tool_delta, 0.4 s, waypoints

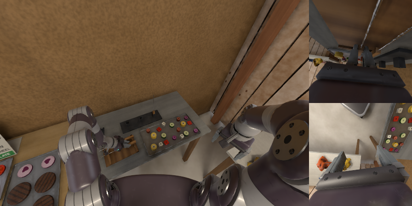R 309 525 224, 1 100 0, -64 0 77, 94. L -198 879 399, 56 78 28, -45 0 89, 19. Base. Camera 910, 0 73 68, 100 0 0

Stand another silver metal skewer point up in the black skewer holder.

R500500500500500500500 L497500496500500500491 B500500500
